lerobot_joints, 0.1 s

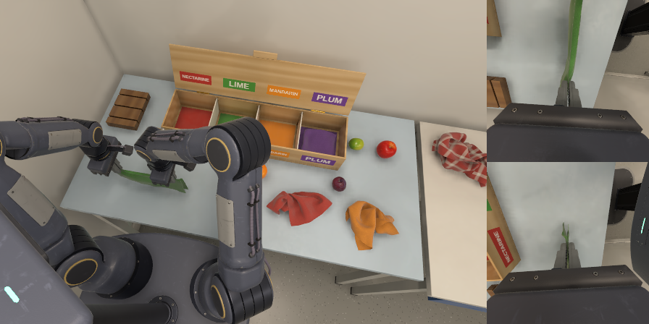R joints -32 48 18 102 -35 52 -18, 349 81 137, 0 0 -100, -100 -1 0, 3. L joints -29 21 -43 125 -11 35 88, 348 265 137, 0 1 -100, -100 -1 0, 2. Torso joints 566. Base. Camera 40 -208 1003, 42 8 -90, 18 -98 0
{"right_j1.pos": -31.7, "right_j2.pos": 48.3, "right_j3.pos": 17.9, "right_j4.pos": 102.4, "right_j5.pos": -35.4, "right_j6.pos": 51.9, "right_j7.pos": -17.6, "right_grip.pos": 3, "left_j1.pos": -29.5, "left_j2.pos": 20.7, "left_j3.pos": -42.5, "left_j4.pos": 125.4, "left_j5.pos": -10.7, "left_j6.pos": 35.4, "left_j7.pos": 88.3, "left_grip.pos": 2, "t1.pos": 566.3, "forward.pos": 0.0, "left.pos": 0.0, "turn_left.pos": 0.0}

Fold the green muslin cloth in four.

{"right_j1.pos": -30.0, "right_j2.pos": 46.1, "right_j3.pos": 17.5, "right_j4.pos": 105.7, "right_j5.pos": -35.8, "right_j6.pos": 50.7, "right_j7.pos": -18.4, "right_grip.pos": 6, "left_j1.pos": -32.6, "left_j2.pos": 21.5, "left_j3.pos": -42.1, "left_j4.pos": 126.6, "left_j5.pos": -10.5, "left_j6.pos": 34.8, "left_j7.pos": 91.5, "left_grip.pos": 4, "t1.pos": 566.3, "forward.pos": 0.0, "left.pos": 0.0, "turn_left.pos": 0.0}
